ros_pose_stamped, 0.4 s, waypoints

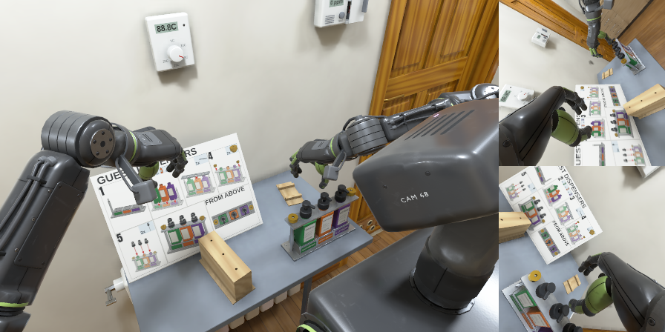R 426 -133 1131, 20 -16 -97, 92 38 13, 58, tips 15 11 124, 23 83 125, 7 83 125, -10 40 66, -22 39 59. L 442 223 1268, 43 1 -90, -30 94 -14, 31, tips 15 -24 124, 24 -70 125, 6 -70 125, -10 -40 66, -21 -39 60. Base. Camera -63 295 1625, 73 -37 -58, -48 -87 -4
right_pose: {position: {x: 0.4260, y: -0.1331, z: 1.1307}, orientation: {x: 0.557, y: 0.821, z: -0.009, w: 0.128}}
right_gripper: {position: 0.0576}
right_thumb: {thumb_x: 0.0149, thumb_y: 0.0106, thumb_z: 0.1244}
right_index: {index_x: 0.0234, index_y: 0.0829, index_z: 0.1254}
right_middle: {middle_x: 0.0065, middle_y: 0.0834, middle_z: 0.1250}
right_ring: {ring_x: -0.0098, ring_y: 0.0401, ring_z: 0.0660}
right_little: {little_x: -0.0217, little_y: 0.0394, little_z: 0.0592}
left_pose: {position: {x: 0.4423, y: 0.2229, z: 1.2681}, orientation: {x: -0.164, y: 0.961, z: -0.034, w: 0.218}}
left_gripper: {position: 0.0310}
left_thumb: {thumb_x: 0.0154, thumb_y: -0.0239, thumb_z: 0.1239}
left_index: {index_x: 0.0237, index_y: -0.0703, index_z: 0.1251}
left_middle: {middle_x: 0.0063, middle_y: -0.0696, middle_z: 0.1252}
left_ring: {ring_x: -0.0097, ring_y: -0.0398, ring_z: 0.0664}
left_little: {little_x: -0.0213, little_y: -0.0389, little_z: 0.0596}
base: {forward: 0.0000, left: 0.0000, turn_left: 0.000}

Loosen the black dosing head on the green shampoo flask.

right_pose: {position: {x: 0.4167, y: -0.1242, z: 1.1199}, orientation: {x: 0.770, y: 0.634, z: -0.027, w: 0.063}}
right_gripper: {position: 0.0578}
right_thumb: {thumb_x: 0.0151, thumb_y: 0.0103, thumb_z: 0.1243}
right_index: {index_x: 0.0234, index_y: 0.0831, index_z: 0.1254}
right_middle: {middle_x: 0.0065, middle_y: 0.0836, middle_z: 0.1251}
right_ring: {ring_x: -0.0098, ring_y: 0.0401, ring_z: 0.0661}
right_little: {little_x: -0.0215, little_y: 0.0395, little_z: 0.0593}
left_pose: {position: {x: 0.4424, y: 0.2233, z: 1.2680}, orientation: {x: -0.164, y: 0.961, z: -0.034, w: 0.218}}
left_gripper: {position: 0.0315}
left_thumb: {thumb_x: 0.0152, thumb_y: -0.0237, thumb_z: 0.1239}
left_index: {index_x: 0.0231, index_y: -0.0700, index_z: 0.1252}
left_middle: {middle_x: 0.0063, middle_y: -0.0694, middle_z: 0.1251}
left_ring: {ring_x: -0.0097, ring_y: -0.0397, ring_z: 0.0664}
left_little: {little_x: -0.0213, little_y: -0.0398, little_z: 0.0589}
base: {forward: -0.0001, left: 0.0000, turn_left: 0.000}
